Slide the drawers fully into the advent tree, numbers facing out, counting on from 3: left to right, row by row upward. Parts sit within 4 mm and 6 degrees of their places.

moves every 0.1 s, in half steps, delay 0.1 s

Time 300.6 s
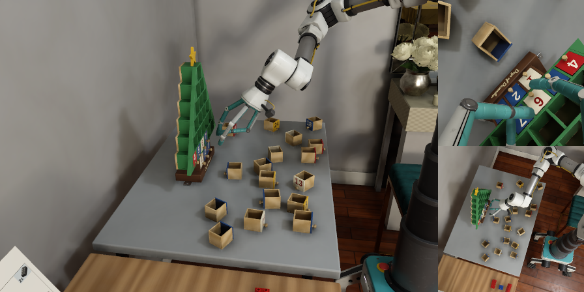C528 R497636517441581496419441494058t500530679i533518699m467519700e589550591

Re480448496
hold
hold
hold
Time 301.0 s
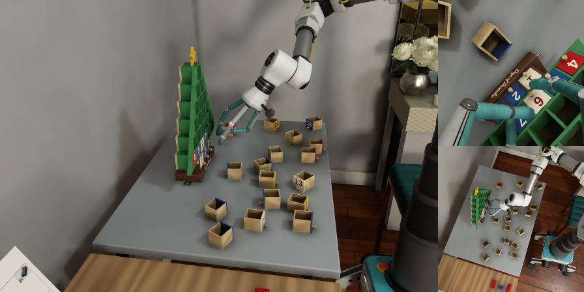C528 R497635517441581496419441495058t500530679i533518699m467519700e585541590

hold
R518496480500504498500
R536496457498508498500e487504485
R561496425498516496500
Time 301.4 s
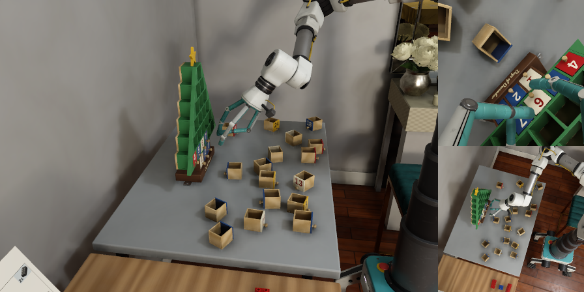C528 R498635516442581497419442495058t500530679i533518699m467519700e585541590

R579496403499520494500
R593496388499524494500e458532434
R599498383499526494500e455538421
R600500381499526494500e454542409
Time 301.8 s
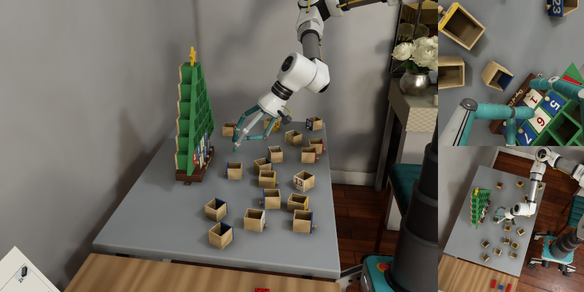C528 R511635501444583502417444505058t500530679i533518699m467519700e580544582

R600504381499526494500e457548400
R599504383499526494500e460550390
R599506383499526494500e469558383
R599510383500526496500e476560373
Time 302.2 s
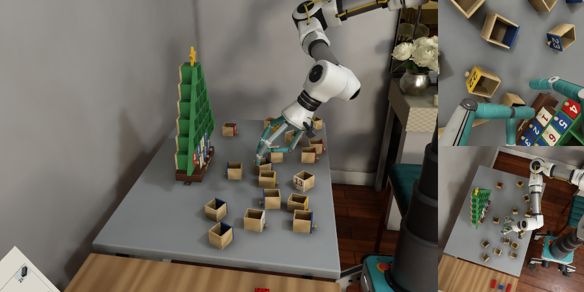C528 R529637480449585510417448520058t500530679i533518699m467519700e571554561

R599514383500526496500e485564366
R597520383500528496500e495566361
R595526388500526496500e507566364
R577534409500524498500e517558387
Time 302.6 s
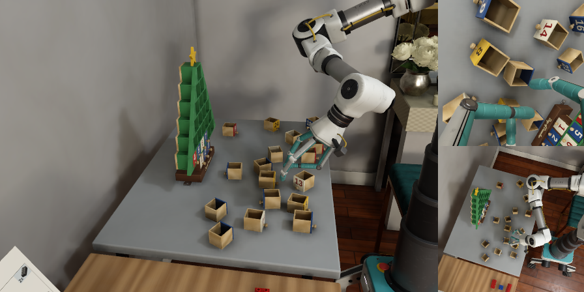C528 R545640461453587518420450533058t500530679i533518699m467519700e569565538

R557538433500518500500
R534530461500512500500
hold
hold
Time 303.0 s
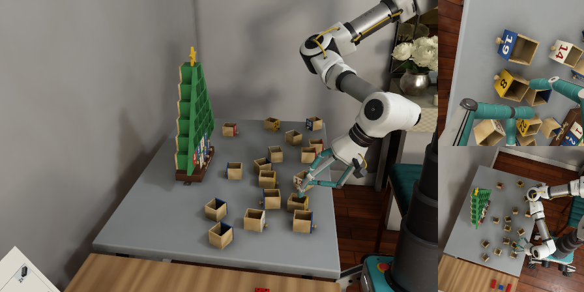C528 R553645453455587522423450539058t500530679i533518699m467519700e571571527

hold
hold
R500524498
R498548498502500500500
R498558498
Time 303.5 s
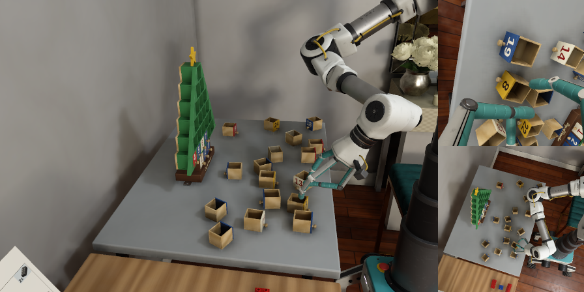C528 R553646453455587522423450539058t500530679i533518699m467519700e572572526

R500550498e509514495
R502530498
R502514498
hold
